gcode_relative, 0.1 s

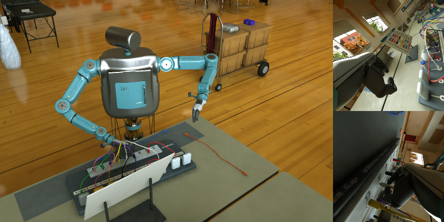R 463 -56 65, 80 26 -55, -30 95 1, 0, tips 17 36 106, 18 58 108, 7 44 65. L 471 350 295, 34 -15 -93, -84 39 -38, 9, tips 18 -30 106, 18 -65 108, 6 -43 74. Base. Camera 1822 -25 1244, -84 13 -53, 15 99 0

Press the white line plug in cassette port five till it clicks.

T1 G91 G1 X0.7 Y-0.7 Z-1.5 A0.0 B0.0 C0.0 S0.2
T1 M100 (thumb) 0.4 4.9 -4.1
T1 M100 (index) 0.8 -4.2 -3.8
T1 M100 (middle) 0.0 1.0 -1.5
